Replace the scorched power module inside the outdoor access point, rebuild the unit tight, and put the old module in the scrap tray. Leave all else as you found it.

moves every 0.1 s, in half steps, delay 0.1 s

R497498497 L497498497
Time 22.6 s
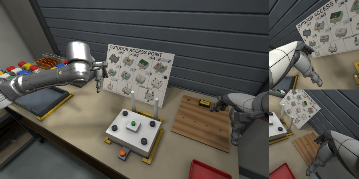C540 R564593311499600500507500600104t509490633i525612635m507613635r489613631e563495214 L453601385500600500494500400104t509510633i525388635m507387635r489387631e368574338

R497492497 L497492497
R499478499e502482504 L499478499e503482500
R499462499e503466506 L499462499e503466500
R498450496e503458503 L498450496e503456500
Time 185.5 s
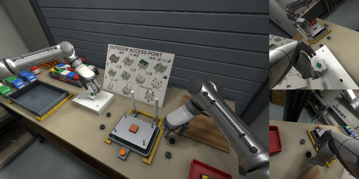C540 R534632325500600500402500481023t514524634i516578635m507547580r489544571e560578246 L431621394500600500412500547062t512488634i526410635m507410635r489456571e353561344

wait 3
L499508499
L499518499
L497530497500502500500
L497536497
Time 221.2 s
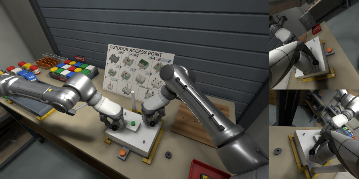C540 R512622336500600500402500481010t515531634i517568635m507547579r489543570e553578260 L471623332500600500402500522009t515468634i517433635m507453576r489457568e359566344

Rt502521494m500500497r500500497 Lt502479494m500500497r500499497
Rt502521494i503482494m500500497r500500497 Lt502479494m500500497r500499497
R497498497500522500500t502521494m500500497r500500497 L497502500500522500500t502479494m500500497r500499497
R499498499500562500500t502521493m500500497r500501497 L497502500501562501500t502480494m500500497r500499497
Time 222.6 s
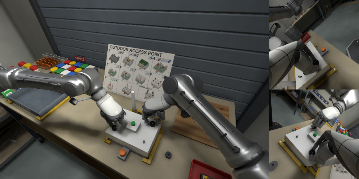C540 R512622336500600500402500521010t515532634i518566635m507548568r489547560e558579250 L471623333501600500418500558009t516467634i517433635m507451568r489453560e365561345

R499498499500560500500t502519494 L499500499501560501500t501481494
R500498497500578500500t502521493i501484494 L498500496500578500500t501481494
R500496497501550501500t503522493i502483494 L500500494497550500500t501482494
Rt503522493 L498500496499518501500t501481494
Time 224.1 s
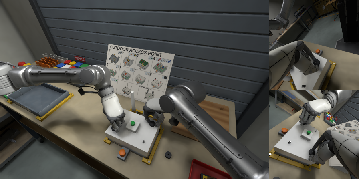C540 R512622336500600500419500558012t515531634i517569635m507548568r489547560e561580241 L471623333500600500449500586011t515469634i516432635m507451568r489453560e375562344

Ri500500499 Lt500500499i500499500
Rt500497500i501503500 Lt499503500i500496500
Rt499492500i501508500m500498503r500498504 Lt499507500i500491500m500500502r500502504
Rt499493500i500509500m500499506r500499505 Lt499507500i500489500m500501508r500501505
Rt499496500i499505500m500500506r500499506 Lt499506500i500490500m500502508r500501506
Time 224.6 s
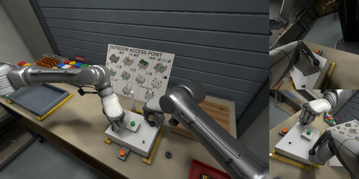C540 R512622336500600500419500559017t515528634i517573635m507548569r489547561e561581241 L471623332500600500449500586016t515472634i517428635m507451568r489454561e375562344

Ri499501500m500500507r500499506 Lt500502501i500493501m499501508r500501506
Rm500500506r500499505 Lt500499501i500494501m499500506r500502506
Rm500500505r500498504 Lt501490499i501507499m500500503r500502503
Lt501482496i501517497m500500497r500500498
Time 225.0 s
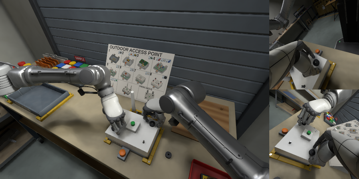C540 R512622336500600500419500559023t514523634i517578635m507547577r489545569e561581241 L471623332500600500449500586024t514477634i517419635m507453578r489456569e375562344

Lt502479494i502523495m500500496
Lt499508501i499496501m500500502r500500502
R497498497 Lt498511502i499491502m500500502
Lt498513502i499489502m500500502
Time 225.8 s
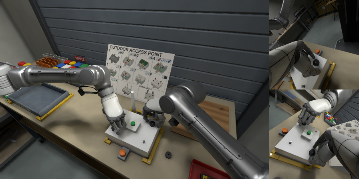C540 R512622335500600500419500559023t514523634i517578635m507547580r489543571e561581241 L471623332500600500449500586027t514480634i516420636m507453580r489456571e376562344

R498472496500496500500 L497474500t501497500i500501500
R501470490500490500500 L493468504t501496500i501504500
R508474477500480500500 L488472516t501496500i501504499
R520486455499472499500 L479484538500498500500
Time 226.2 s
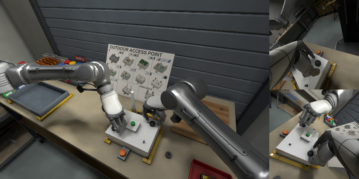C540 R512618335500600500417500556023t514523634i517578635m507547580r489543571e562578241 L471618333500600500449500586026t514479634i516419636m507453580r489456571e375560345

R529494442499468499500 L470494559
R533498435500464500500 L462500576500498500500
R534500431500462500500 L455500587500496500500e492492503
R533502432499462499500 L454498588
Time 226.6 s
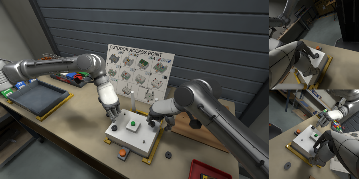C540 R518616324500600500406500535023t514523634i517578635m507547580r489543571e566574234 L465617345500600500448500585023t514477634i517422635m507453580r489456571e372559345

R529510440497462500500 L459502582501498501500
R522524452497462500500 L466520566501496501500
R516542468497462500500 L476540546
R505558486499464499500 L487558523503498500500
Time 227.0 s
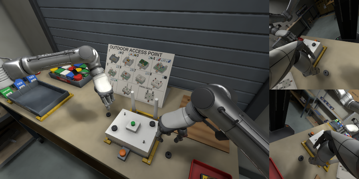C540 R525619311500600501400500507023t514523634i517578635m507547580r489543571e568572228 L457619363500600499446501584023t514477634i517422635m507453580r489456571e370559345

R498560496499468499500 L495562506503498500500
R497546497499476499500 L496548499
R497526497500486500500 L497526497500498500500
L498510496
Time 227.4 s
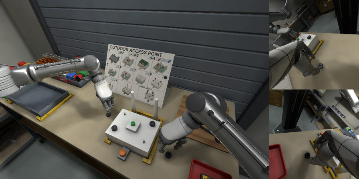C540 R526631309500600500401500484023t514523634i517578635m507547580r489543571e565578232 L455631367500600500445500583023t514477634i517422635m507453580r489456571e372566344

R497500497
hold
hold
hold
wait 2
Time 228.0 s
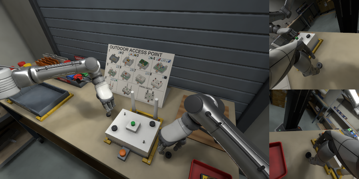C540 R526632309500600500402500481023t514523634i517578635m507547580r489543571e565579232 L456632366500600500444500583023t514477634i517422635m507453580r489456571e372567344

hold
R499506499 L497508497
R499514499 L499520499e514508497
R497520500500498497500 L499526499e517510497
R496522499 L499526499e515512495
R497522497 L498526496
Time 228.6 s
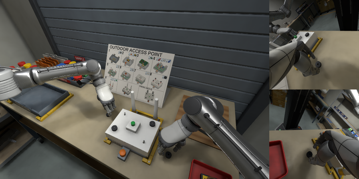C540 R526635309500600500402500481023t514523634i517578635m507547580r489543571e564581233 L456636366500600500444500583023t514477634i517422635m507453580r489456571e373568343

R497520497 L498520496
R499516499 L497510497
R499512499
R499506499
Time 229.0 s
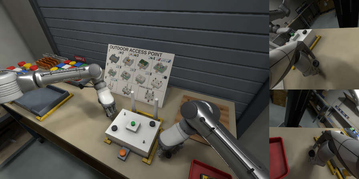C540 R526640309501600500402501480023t514523634i517578635m507547580r489543571e563583233 L456641366500600500444500583023t514477634i517422635m507453580r489456571e374570343

hold
hold
Rt501503500i500498500 Lt501497500i500502500
Rt501505500i500496500 Lt501495500i500504500
Lt501495500
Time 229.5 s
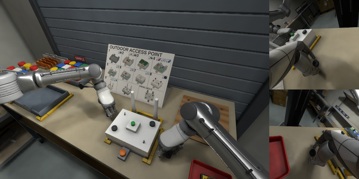C540 R526641309501600500402501480022t514524634i517578635m507547580r489543571e563583233 L456641366500600500444500583022t514476634i517422635m507453580r489456571e374570343

Rt501504500i500496500 Lt501495500i499504500
Rt501503500i500496500 Lt501495500i499504500
Rt501503500i500496500 Lt501495500i500504500
Rt501503500i500496500 Lt501496500i500505500
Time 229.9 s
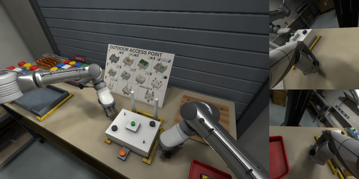C540 R526641309501600500402501480015t515529634i517573635m507547580r489543571e563583233 L456641366500600500444500583013t515470634i516427635m507453580r489456571e374570343

Rt501503500i500496500 Lt501495500i500505500
Rt501503500i500496500 Lt500498499i500502499
Rt500499500i500499500 Lt501492498i501507498m500500498r500500498
Rt500504499i500495499 Lt501487496i502512496m500500496r500500497
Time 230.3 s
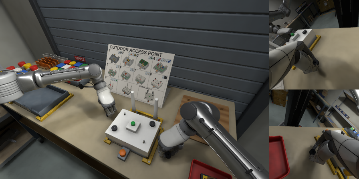C540 R526641309501600500402501480011t515532634i517570636m507547580r489543571e563583233 L456641366500600500444500583009t516467635i516430636m507453580r489456571e374570343

Rt500510497i501490497m500500497r500500497 Lt501486495i502513496r500500497
Rt501514496i502486496 Lt501485496i502514496m500500496r500500497
Rt501513496m500500496r500500497 Lt501486496m500500497r500500497
R496494499t501513497i502487496m500500497r500500497 L497492497t501486496m500500497r500500497
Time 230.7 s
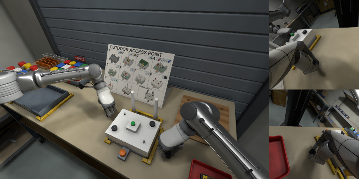C540 R526641309501600500402501480009t516533634i516569635m507547578r489543569e563583233 L456641366500600500444500583008t516466634i517431635m507453576r489456568e374570343

R496486499t501513497m500500497r500500497 L497484497t501486496m500500497r500499497
R497470497t501513497m500500497r500500497 L497468500t501486496m500500497r500499497
R499454499t501513496i502487496m500500497r500501497 L497452500t501486496m500500497r500499497
R499438499t501513496m500500497r500501497 L497436497t501486496m500500497r500499497
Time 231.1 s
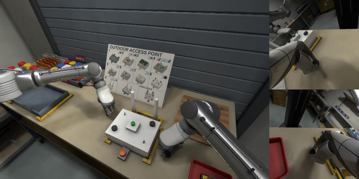C540 R526638309501600500402501480009t516533634i516568635m507547574r489543565e563582233 L456637366500600500444500583008t516466634i516431635m507453572r489455564e373569343

R497424497t501513496m500500497r500501497 L496422496t501486496m500500497e496456510
R494420500t501513496m500500497r500501498 L503416494t501486496m500499498r500499498
R490422502t500513496m500501497 L511424491t501486496r500499499
R475436507t500513496r500502499e502472521 L528442485t501486496m500499499
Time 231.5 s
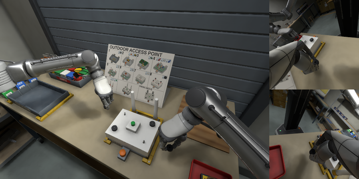C540 R525623309501600500402501480008t516533634i517568635m507547570r489545561e566575233 L456622366500600500444500583008t516466634i516431635m507453569r489454561e371560345

R457456511499500501500t500513496 L546464477500502500500t501486496
R443476518t500513496 L560482471t501486496
R431490521t500513496 L565494468t500486496
R429496521t500513496 L567498466t500486496
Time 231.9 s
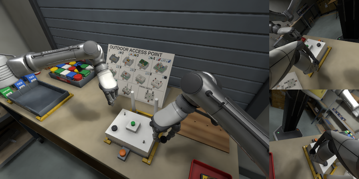C540 R517613312501600500402501480009t516533634i517568635m507548568r489547560e565571238 L466613361500600500445500583008t516466634i516431635m507452568r489454560e378556345

R430498520t500513496 L564498467t500486496e559498487
R443500515t500513496 L553498470t500486496e552492488
R461500510t500513496 L536500479t500486496e538502489
R476502505t500513496 L522502488t500486496e528508490
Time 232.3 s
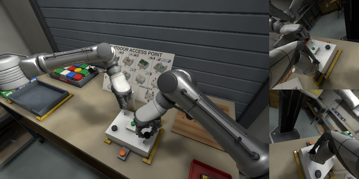C540 R504613317501600499402501480009t516533634i517568635m507548568r489547560e561574247 L480613355500600500445500583008t516466634i516431635m507452568r489454560e390555343

R487506502t500513496 L508506494t500486496e517506494
R494508500t500513496 L500506497t500486496
R497508497t500513496 L497506497t500486496
R497504497t500513496 L497506497t500486496
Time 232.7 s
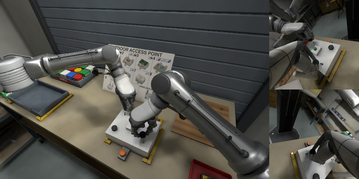C540 R501615318501600500402500480009t516533634i517568635m507548568r489547560e560576249 L483615354500600500445500583008t516466634i516431635m507452568r489454560e393556342

Rt500513496 Lt500486496
Rt500513496 Lt500486496
R499498499t500513496 Lt500486496
Rt500513497 Lt500486496
Rt500513497 Lt500486496
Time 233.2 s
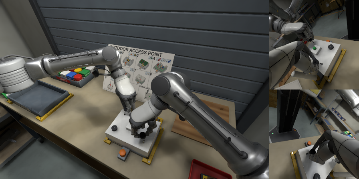C540 R501615318500600500402500480009t516533634i517568635m507548568r489547560e560576248 L483616353500600500445500583008t516466634i516431635m507452568r489454560e393557342

Rt500513496 Lt500486496
Rt500513496 Lt500486496
Rt500513496 Lt500486496
Rt500513496 Lt500486496
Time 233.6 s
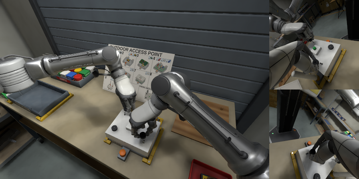C540 R501615318500600500402500480009t516533634i517568635m507548568r489547560e560576248 L483616353500600500445500583008t516466634i516431635m507452568r489454560e393557342

Rt500513496 Lt500486496
Rt500513496 Lt500486496
Rt500513496 Lt500486496
R496498499t499513496 Lt500486496
Rt499513496 Lt500486496
Rt499513496 Lt500486496
Rt499513496 Lt500486496
Rt499513496 Lt500486496
Rt499513496 Lt500486496
R500502494t499513496 L493502496t499486496
R501506490t499513496 L488506492t499486496
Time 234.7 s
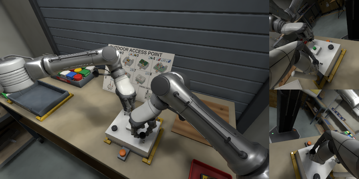C540 R500615317500600500402500480009t516533634i517568635m507548568r489547560e560577248 L483616353500600500445500583008t516466634i516431635m507452568r489454560e393557342

R502508489t499513496 L487508491t499486496
R502508489t499513496 L487508493t499486496
R501508493t499513496 L491510497t499486496
R498508496t499513496 L494510497t499486496
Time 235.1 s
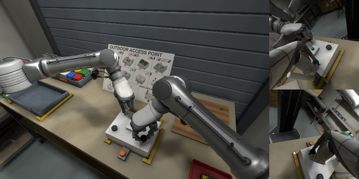C540 R502618315500600500402500480009t516533634i517568635m507548568r489547560e561577246 L481618352500600500445500583008t516466634i516431635m507452568r489454560e390558342

R499508499t499513496 L497508497t499486496
R497508500t499513496 L497508497t499486496
R496508499t499513496 L497508497t499486496
R497508497t499513496 L497506497t499486496
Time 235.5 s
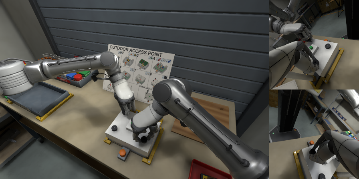C540 R502620315500600500402500480009t516533634i517568635m507548568r489547560e560578246 L481620352500600500445500583008t516466634i516431635m507452568r489454560e390560342

Rt499513496 Lt499486496
Rt499513496 L499500499t499486496
Rt499513496i502486496 Lt499486496
Rt499513496 Lt499486496
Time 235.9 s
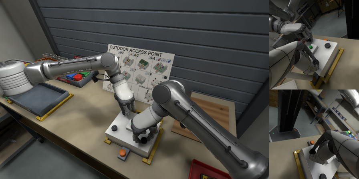C540 R502621315500600500402500480009t516533634i517568635m507548568r489547560e560579245 L481621352500600500445500583008t516466634i516431635m507452568r489454560e390560342

Rt499513496 Lt499486496
Rt499513496 Lt499486496
R497500500t499507498i501493498 L497500497t500493498i501507498
R497502500t500501500i500499500 L497502497t500499500i500501500
R497502497t500499500i500501500 L497502497t500501500i500499500
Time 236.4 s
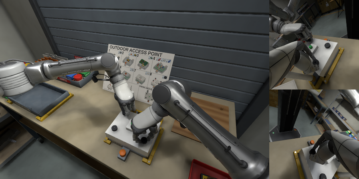C540 R502621315500600500402500480010t516533634i516569635m507548568r489547560e560579245 L481621352500600500445500583009t516467634i516431635m507452568r489454560e390561342

R497500497
R498500490t500499500i500501500 L504502501t500500499i500499500
R499502475501502501500 L519502509500498500500t500501500i500498500
R507502471t500499500i500502500 L518500519i500498500
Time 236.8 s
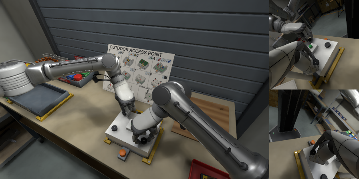C540 R502622314500600500402500481013t515530634i516570635m507548568r489547560e560579245 L482622353500600500444500583012t515469634i516429635m507452568r489454560e391561342

R521500481 L500498530t500503500m500501502r500501502
R519498515t500499500m500499505r500498504 L471496517m500501506r500501505
R506498558t500499500m499499506r500497507 L441498478m500501509r500503507e428502518
R478496562t500499500m499500506r500497507 L449500447r500502507e428502518
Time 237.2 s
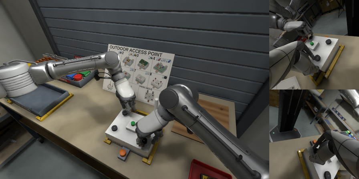C540 R505622314499600500402499481016t515530634i517576636m507548571r489545563e562579241 L481622356500600500444500583017t515471634i515423636m507453572r489455564e394561341

R449496532m500500505r500499505 L489502435i502508499m499500505e476504505
R448498479i500494499m500500502 L538498459e538502492
R476498432i500498500m500500502r500500502 L568496506i500501500m500500502r500500502
R516498430i500499500m500500502r500500502 L550496543m500500502
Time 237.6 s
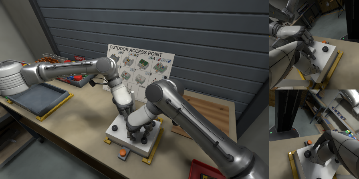C540 R497622317500600501402500481021t514523635i516572635m507547576r489544569e558581248 L481623348500600500444500583020t514477635i517427635m507453578r489457569e387561343

R547502462t502513499 L506496555t501491499
R547498517t502513499i500501500m500500502 L457496534
R519498564t501503500m500500502 L427498490t500499500
R478498564 L445500454e427502517
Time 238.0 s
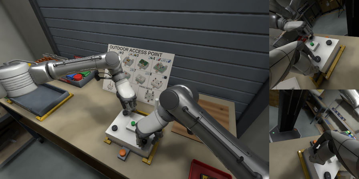C540 R506622313499600500402499481015t515530634i517575636m507547578r489543571e562579241 L481622355500600500444500583015t515471634i516424636m507453580r489457571e394561341

R450498533t500498500i499491499 L491502439e479500505
R451498479m500500501 L541500459e538500492
R479498431 L570496505
R516498430 L550496543
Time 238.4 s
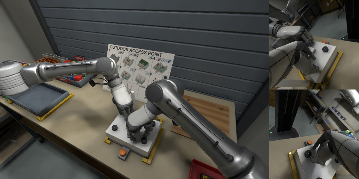C540 R497622317500600501402500481021t514522635i517572636m507547580r489543571e558581248 L481623348499600500444500583020t514477635i517427635m507453580r489457571e387561343

R545500463t502513499i499500500 L506498555t502491499
R547498517t502513498e504484504 L456496536
R519498564t501503500e482494552 L426498491t500499500
R478496564r500500501 L443500453
